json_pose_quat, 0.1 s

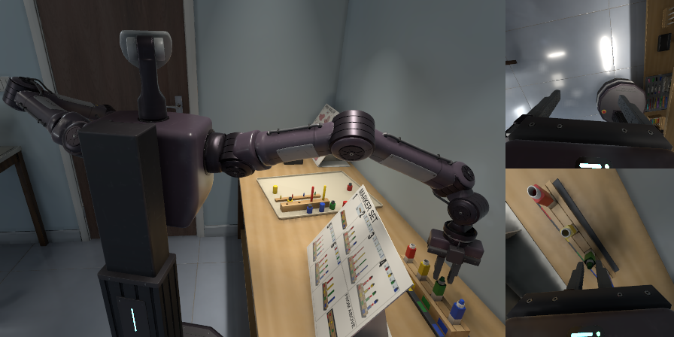R 20 -790 121, 0 0 -100, -29 -96 0, 22. L 404 380 94, 0 0 -100, 0 -100 0, 110. Base. Camera -693 -390 706, 90 15 -41, 17 -98 2
{"right": {"position": [0.020, -0.790, 0.121], "rotation": [0.001, -0.990, 0.144, 0.000], "gripper": 0.022}, "left": {"position": [0.404, 0.380, 0.094], "rotation": [0.000, 1.000, 0.000, -0.001], "gripper": 0.110}, "base": [0.000, 0.000, 0.000]}

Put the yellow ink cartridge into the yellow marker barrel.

{"right": {"position": [0.021, -0.790, 0.129]}}
